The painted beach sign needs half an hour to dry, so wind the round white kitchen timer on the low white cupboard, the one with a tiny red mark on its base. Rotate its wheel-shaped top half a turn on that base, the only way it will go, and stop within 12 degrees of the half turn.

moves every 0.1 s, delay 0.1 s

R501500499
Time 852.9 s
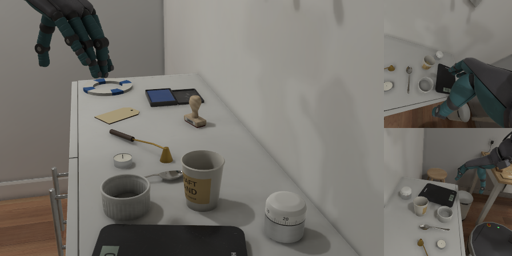C523 R455542409500600500592500460093t515490622i521603619m504605623r487605619l472601598e412502400

R505501498500498500500t500504500i500497501m500496500r500496500l500498501
R512504496500495500500t500506501m500498500r500495500l500497502
R524509493499490501500t501522502i500490503m500494501
R538514490498484501500t500501500i500499501m500498500r500499500l500499500
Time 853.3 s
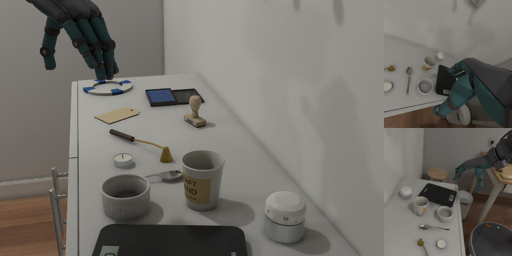C523 R460544408500600499594500467087t515499623i521599621m504602623r488601620l472599600e416504398

R549519488497478501500t500508500i500496501m500496500
R557523486497473500500t500491498i500503499m500500499
R560525485497471500500
R560525484497470499500t500493499m500501500
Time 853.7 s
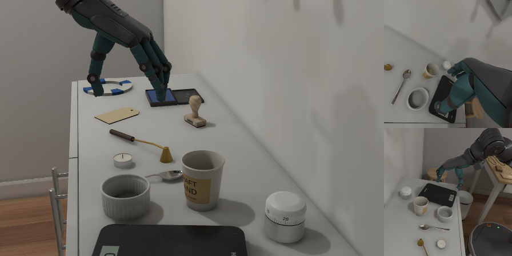C523 R478552404499600495600501497084t515500623i521598621m504599623r488601620l472599600e429508391

R557524485497470498500
R554524485497470498500
R551524486498470498500
R549524487498470498500
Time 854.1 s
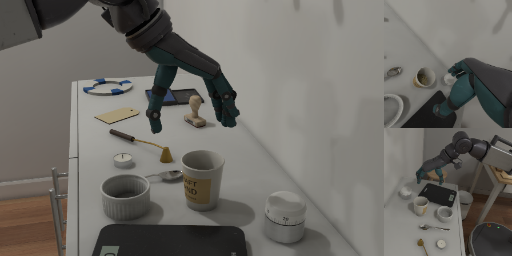C523 R501562398503599490592501539090t515495622i521599620m504600623r488601620l472599600e451517380

R546524488499470498500
R542523489499470498500
R539522489499470497500
R535522490499470497500l500499500
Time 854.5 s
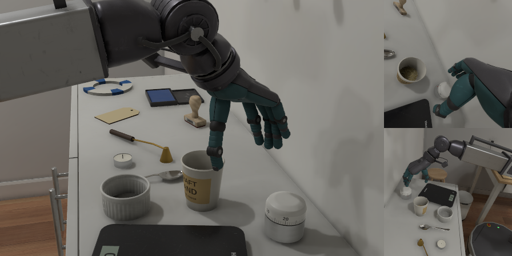C523 R520572394510599490567501574090t515495622i521599620m504600623r488601620l472599600e473525369

R531520491500470498500
R526518492500471499500
R520516493500473499500
R514514495500476499500
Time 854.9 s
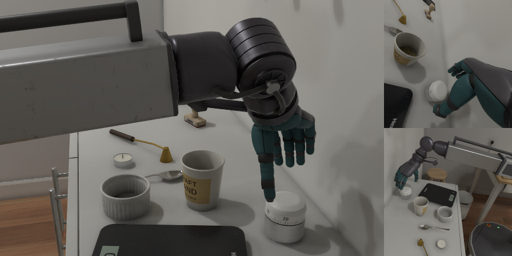C523 R532580391516599495531500595090t515495622i521599620m504600623r488601620l472598600e493532361

R508509496501482499500
R504505497501488500500
R502502498500493500500
hold
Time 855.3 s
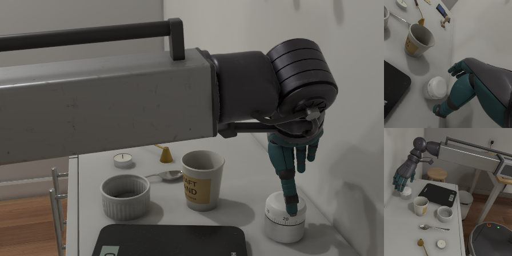C523 R535584390517599499507500600090t515495622i521599620m504600623r488601620l472598600e503536357

hold
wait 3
R500499498
hold
hold
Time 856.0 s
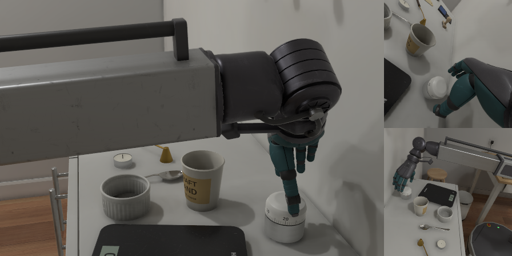C523 R535584390517598499506500600090t515495622i521599620m504600623r488601620l472598600e504536357

R500500499i500503499l500503499
R500504501t500504500i500501500m500496500r500497500l500501500
R500508502t500507500i500497501m500493500r500493500l500498501
R500513502t500510500i500493502m500490500r500491500l501494503
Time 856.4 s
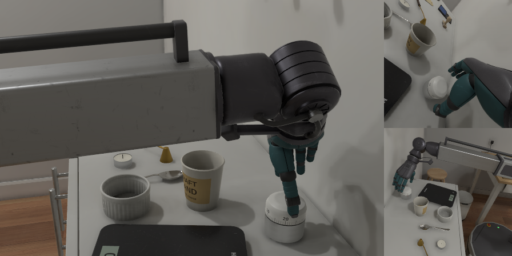C523 R535585390517598499506500600087t515497622i521601620m504598623r488599620l472599600e504536357

R500515501t500511500i500491502m500490500r500490500l501493503
R500513500t500511500i500491502m500489500r500490500
R500508500t500509500i500492501m500489500r500489500l500494502
R500504499t500506500i500491501m500489500r500489500l500495502
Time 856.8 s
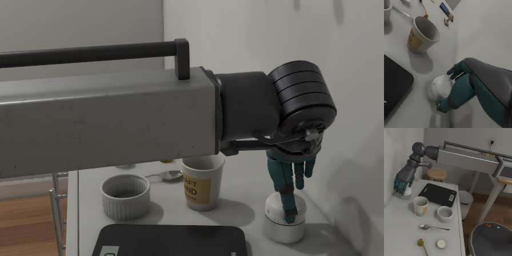C523 R535591391517598499506500600063t515510622i521590623m504585623r488586620l473592603e504541358

Rt500498500i500490500m500500499r500495500l500496502
Rt500493500i500489500m500501500r500496500l500495502
Rt500505499i500498500m500497499r500499500l500493502
Rt502528496i499492500m500491499l500493502
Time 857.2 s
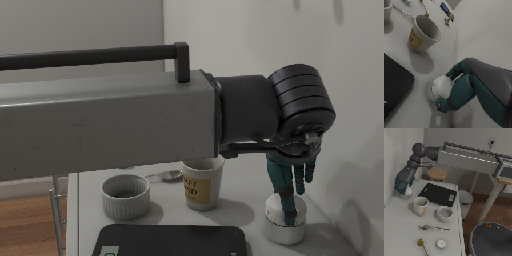C523 R535591391517598499506500600060t515506622i521580623m504583623r488578620l472586605e504542358

Rt504545488i499484499m500486498l500495501
Rt504544486i499477498m501485497
Rt504544485i499472496m501480496r500499500
Rt503542485i500470496m501479495r500496500l500496501
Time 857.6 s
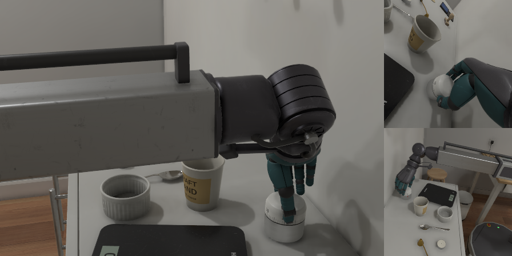C523 R535591391517598499506500600054t516514622i521584623m504583623r488578620l472579607e504542358

R501503499
R501505499t503542484
R500507499
R500508499500501500500
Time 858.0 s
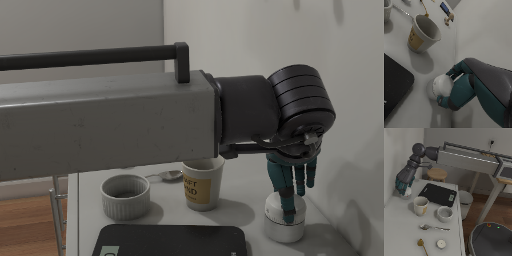C523 R535591391518598499506500600054t516514622i522583623m504583623r488574620l472575608e504542358

R501508500500507500500
R501508500500516501500
R501509500500529501500t505543484i498471496m501481496
R501509500500540500500
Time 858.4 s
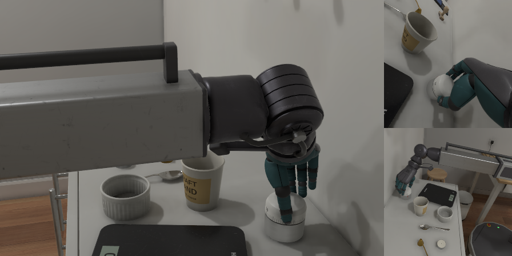C523 R535591391517598496522500598054t514514622i522583623m504583623r488574620l472575608e502543359

R501509501499546500500
R501509501499549500500
R502509501500550500500
R502509501500550500500
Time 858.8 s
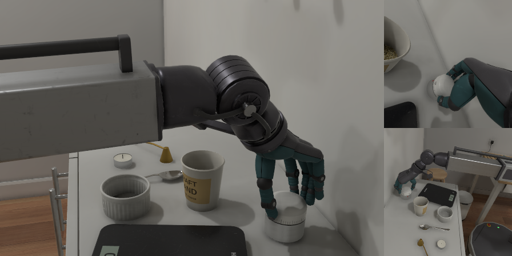C523 R535591392510599486582500557054t514514622i521584623m503583623r488574620l472575608e487543372

R502509500500549500500
R502509500499549500500
R503509499499549500500
R503508499499546500500
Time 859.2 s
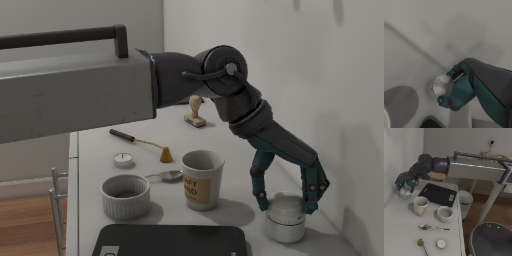C523 R536591392499599483600500491054t514514622i521583623m503583623r488574620l472575608e486543389

R502508499499536500500
R501508499500525500500
R500508499500513500500
hold
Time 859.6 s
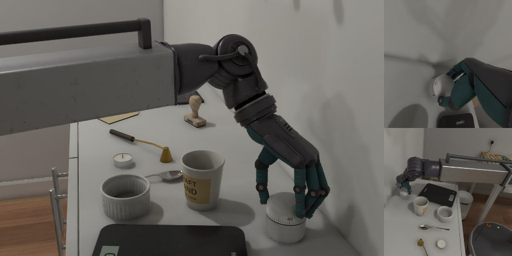C523 R536591392493599485589499454054t514514622i521584623m503583623r488574620l472575608e491543398

hold
R500506498500500501500t504535490i500478498m501485497
R500504498t501512498i500493500m500495499
R500502498t500499500i500501500m500501500
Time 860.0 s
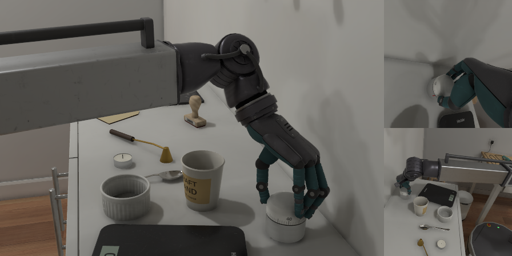C523 R536591392492599485589500454054t514514622i521584623m504583623r488574620l472575608e492543398

R500501498r500501500l500501500
R500500498t500499500r500502500l500502500
R500499498500499500500i499500500m500501500
R500499499500493500500t500498500i500502500m500503500r500504500l500504499
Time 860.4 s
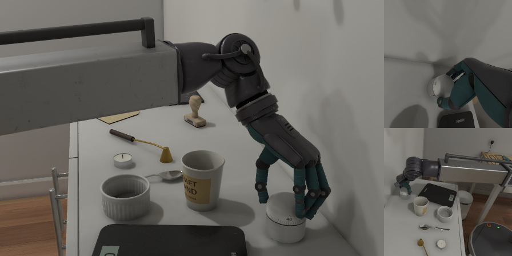C523 R536591392492598485589500454059t514512623i521586623m503585623r488575620l472576607e492542398

R500499499500484500500t500494499i500507499m500507500r500508500l500508498
R499499499500471500500t501489499i500510498m500508500r500514500l500513496
R499499499501460500500t501490499i500511497m501509499r500516499
R499498499501454500500r500512499l500508497
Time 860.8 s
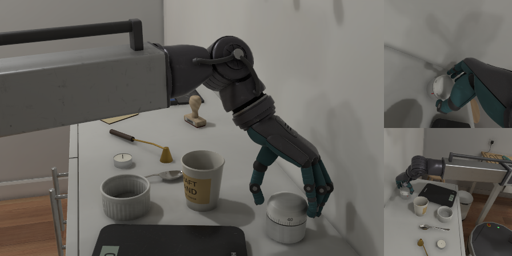C523 R536591392497598482598500482075t514503622i521594622m503593623r488587620l472587605e488542393

R499498498501452500500i500503499m500503500l500506498
R499498498501452500500i500499500m500499500r500502500
R499498498501455500500
R500498498501465499500i500498501
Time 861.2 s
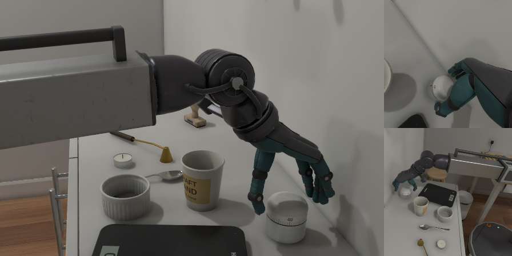C523 R536590392509598484584501554082t515500621i521598621m504596623r488596619l472594602e487541373

R501499498501476500500i500498501
R500499499501487500500i500497501
hold
R500500499
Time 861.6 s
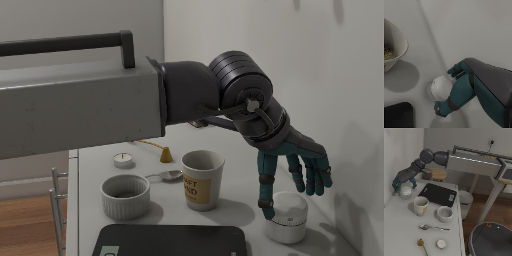C523 R536590392513598487569500572081t515500621i521595621m504596623r488596619l472595602e489541368

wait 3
R500501499t500503500i500497500m500496500r500496500l500497501
R500503499t500507500i500493501m500493500r500492500l500494502
R500503499t500510500i500491501m500490500r500490500l500492503
R500502499t500511500i500490501m500489500r500489500
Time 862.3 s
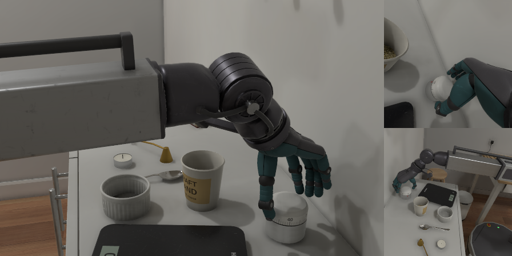C523 R536590392513598488569500572074t515503622i521591622m504592623r488592619l472591603e489542368

Rt500509500i500492500m500489500r500489500l500495502
Rt500507500i500494500m500490500r500495500l500494502
Rt500503500m500499500r500497500l500494501
R500500499t502522497i500487500m500495499
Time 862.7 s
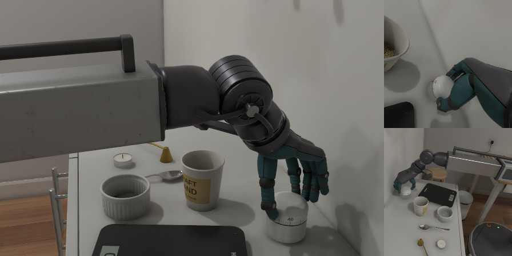C523 R536591392513598488569500572057t515510622i521583623m504582623r488579619l472584606e489542368

Rt503539490i500478498m500490498
Rt504543487i500474497m500487497
Rt504544485i499470495m501482496r500499500l500499501
Rt505544484i499469495m501481496r500495500l500496501
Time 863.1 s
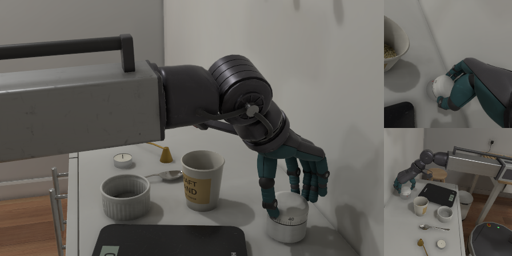C523 R536591392513598488570500572054t515513622i521582623m504583623r488578619l472580606e489542368

Rl500495501
R500503499r500496500
R500506499
R500507499
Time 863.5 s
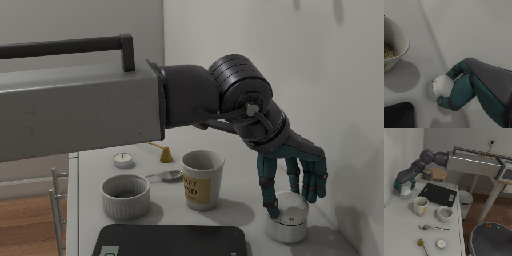C523 R536591392513598488570500572054t515514622i522582623m504583623r488574619l472575608e489542368

R501508499500501501500
R501509499500508501500
R501508500501516500500
R502509500500529500500
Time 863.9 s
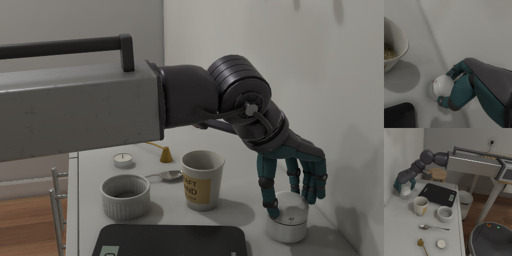C523 R536591392512598487573500569054t514514623i521583623m504583623r488573619l472575608e489543369

R502509500500540501500
R503509500500546501500t506543483m500481496r500494499
R503509499500548500500
R503508499499548500500
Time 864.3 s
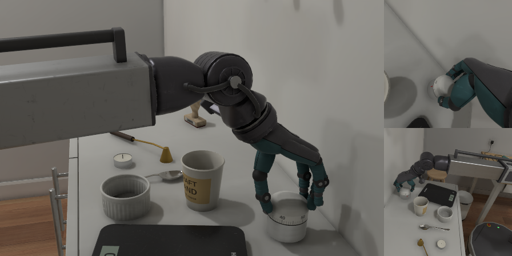C523 R536591392504599484597500525054t513514622i522582623m504583623r487573619l472575608e486543381

R503508499499546500500r500497500
R502508498499537500500
R502508498500525500500r501499500
R501508498500513500500t506542484i499470495m501482496r501501500
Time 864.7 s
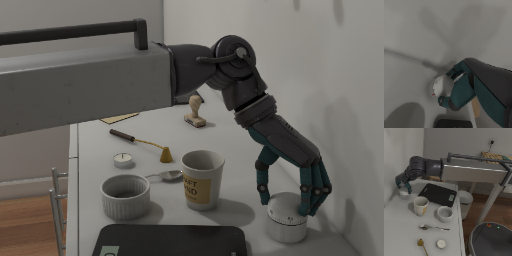C523 R537591392494599484593500464054t513514622i521583623m503583623r487572620l472575608e491543396

hold
Rt506541484r500497499
hold
Rt504533491i499478498m500486498
R500506498t501511499i500493500m500495500r500499500
R500504498t500499500i500501500m500501500r500501500
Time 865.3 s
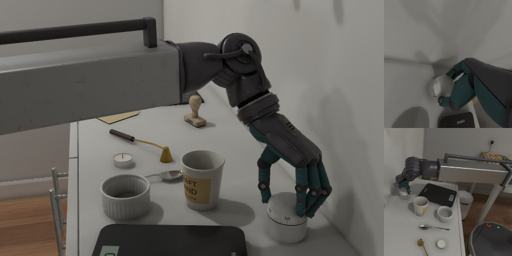C523 R537591392492599485589500454054t513514623i521583623m503584623r487572619l472575608e492543398

R500502498r500502500l500501500
R500499498i500501500m500501500l500502500
R500495498t501500500m500501500r501502500l500502500
R500489498t500498499i500502500m500503500r501504500l500503499
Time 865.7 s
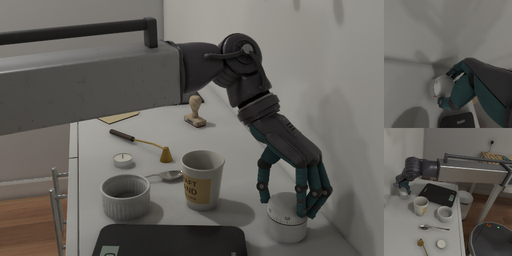C523 R537591392492598485589500454059t513512623i521585623m504586623r487574619l472576608e492542398

R500480498t501494499i500506499m500506499r500509500l500507498
R500473499t501491500i500509499m500508500r500514500l501509498
R501467499t502491500i500510498m500510500r500515500l501512497
R501465499t501491500i500510498m501510500r500514500l500513495
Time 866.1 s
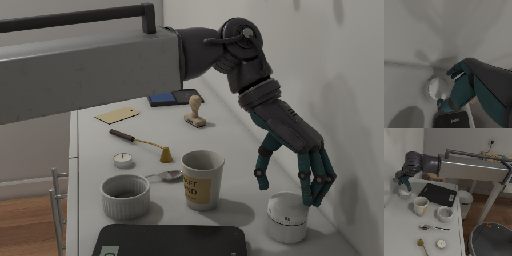C523 R537584392492599485589500454070t514506622i521591622m503591623r488583619l472583606e492536398

R501466499t501491500i500509498m501511500r500512500
R500470499t500491500l500508496
R500477499t500492500m500504500r500506501l499508496
R500485499
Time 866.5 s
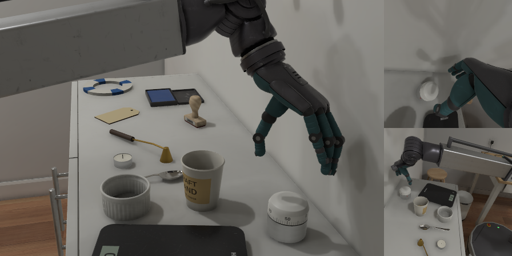C523 R537570392492599485589500454093t515495622i522602620m504604623r488600619l472596601e492524398

R501493499r500503500
Rr500503499
R500500499
hold
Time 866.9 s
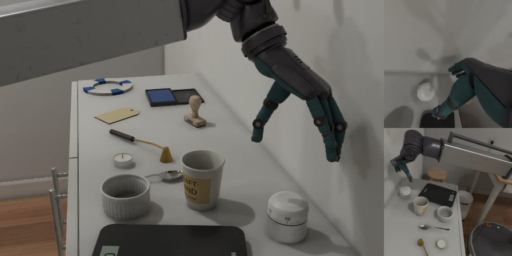C523 R537566392492599485589500454093t515490622i522603619m504605623r488604620l471602598e493520398

hold
hold
hold
hold
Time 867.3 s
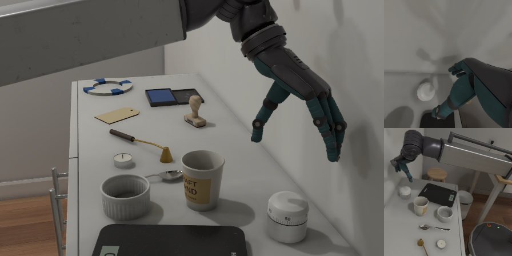C523 R537566392492599485589500454093t515490622i522603619m504605623r488606619l471602598e492520398

hold
hold
hold
hold
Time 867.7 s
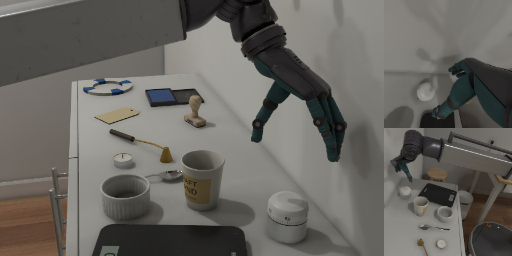C523 R537566392492598485589500454093t515490622i522603619m504605623r488606619l471602598e492520398

done
